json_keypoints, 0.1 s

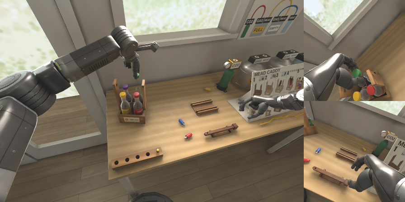R 435 -519 149, -6 33 -94, 99 17 0, 36, tips 15 21 124, 24 72 125, 6 72 125, -10 40 66, -21 39 60. L 609 21 294, -1 0 -100, -100 6 1, 22, tips 15 -27 124, 24 -64 125, 6 -64 125, -10 -43 56, -22 -42 50. Base. Head -5 46. Camera 73 -11 657, 69 -6 -72, -9 -100 0
{"right": {"points": [441.3, -559.4, 261.7, 407.0, -524.2, 148.7, 462.0, -514.7, 148.8], "thumb": [14.9, 21.1, 124.2], "index": [24.2, 71.7, 125.3], "middle": [6.4, 72.3, 125.4], "ring": [-9.8, 39.9, 66.4], "little": [-21.2, 39.1, 59.5]}, "left": {"points": [610.5, 20.7, 414.1, 588.2, 21.7, 294.3, 630.3, 19.3, 293.9], "thumb": [15.2, -27.0, 124.1], "index": [23.8, -64.3, 125.4], "middle": [6.2, -64.0, 125.1], "ring": [-9.7, -42.8, 55.7], "little": [-22.1, -41.6, 50.5]}, "base": [0.0, 0.0, 0.000], "head": [-0.089, 0.802]}

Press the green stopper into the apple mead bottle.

{"right": {"points": [441.1, -559.3, 262.0, 406.7, -524.1, 149.0, 462.1, -514.5, 149.1], "thumb": [15.2, 20.9, 124.2], "middle": [6.5, 72.3, 125.4], "little": [-20.8, 39.3, 58.8]}, "left": {"points": [621.0, 20.4, 372.8, 607.3, 21.0, 252.8, 634.6, 19.6, 252.8], "thumb": [17.2, -48.1, 117.1], "index": [21.8, -53.5, 121.6], "middle": [5.9, -53.9, 121.0], "ring": [-9.8, -42.9, 55.6], "little": [-21.9, -41.6, 50.4]}, "base": [0.0, -0.1, 0.000]}
